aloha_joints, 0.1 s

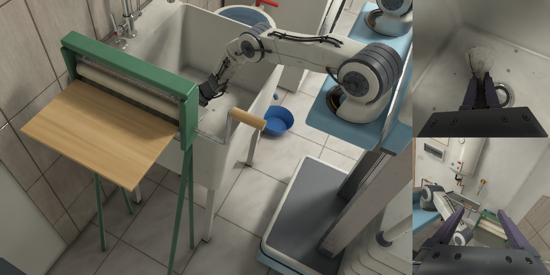R joints 19 14 110 70 110 33, 596 -65 792, -16 98 -7, 93 17 32, 80. L joints -18 103 55 78 -26 147, 837 111 67, 53 28 -80, 51 -86 3, 12. Torso joints 780. Camera 326 888 1185, 26 -53 -81, -87 -49 3
[-0.322, 1.804, 0.963, 1.363, -0.462, 2.558, 0.15, 0.324, 0.238, 1.921, 1.228, 1.924, 0.576, 1.00, 0.780]

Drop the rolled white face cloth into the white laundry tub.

[-0.315, 1.952, 0.743, 1.464, -0.433, 2.418, 0.09, 0.324, 0.238, 1.921, 1.228, 1.925, 0.575, 1.00, 0.780]
